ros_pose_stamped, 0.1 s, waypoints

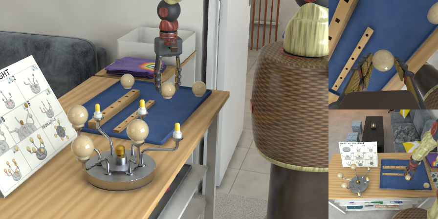R 481 -214 959, 0 -1 -100, -95 -31 0, 55. Base. Camera 436 1673 1602, 3 -93 -36, -100 -3 0
pose: {position: {x: 0.4814, y: -0.2137, z: 0.9588}, orientation: {x: 0.808, y: -0.589, z: 0.003, w: 0.001}}
gripper: {position: 0.0549}
base: {forward: 0.0000, left: 0.0000, turn_left: 0.000}

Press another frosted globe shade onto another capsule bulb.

pose: {position: {x: 0.4784, y: -0.1747, z: 1.0007}, orientation: {x: 0.833, y: -0.553, z: -0.001, w: -0.002}}
gripper: {position: 0.0447}
base: {forward: 0.0008, left: 0.0004, turn_left: 0.000}
